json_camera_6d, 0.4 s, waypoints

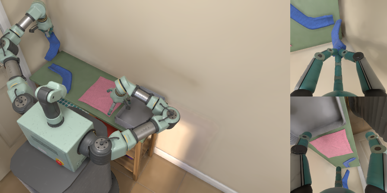R -171 33 1502, -26 38 89, -96 -2 -28, 142, tips 0 -82 147, 71 41 147, -71 41 147. L -618 -402 1636, -12 36 93, -97 -23 -4, 2, tips 0 8 147, 8 -5 148, -7 -6 147. Base. Camera 1388, 7 -61 -79
{"right": {"position": [-0.171, 0.033, 1.502], "rotation": [0.083, 0.925, -0.371, -0.961, -0.024, -0.276], "gripper": 0.142, "thumb": [0.000, -0.082, 0.147], "index": [0.071, 0.041, 0.147], "middle": [-0.071, 0.041, 0.147]}, "left": {"position": [-0.618, -0.402, 1.636], "rotation": [-0.197, 0.906, -0.374, -0.973, -0.228, -0.041], "gripper": 0.002, "thumb": [0.000, 0.008, 0.147], "index": [0.008, -0.005, 0.148], "middle": [-0.007, -0.006, 0.147]}, "base": [0.000, 0.000, 0.000]}

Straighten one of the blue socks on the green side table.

{"right": {"position": [-0.171, 0.033, 1.502], "rotation": [0.084, 0.925, -0.371, -0.961, -0.024, -0.276], "gripper": 0.134, "thumb": [0.000, -0.070, 0.150], "index": [0.059, 0.034, 0.150], "middle": [-0.058, 0.033, 0.150]}, "left": {"position": [-0.618, -0.402, 1.636], "rotation": [-0.197, 0.907, -0.373, -0.973, -0.228, -0.041], "gripper": 0.000, "thumb": [0.000, -0.004, 0.140], "index": [-0.008, 0.005, 0.137], "middle": [0.007, 0.004, 0.138]}, "base": [0.000, 0.000, 0.000]}
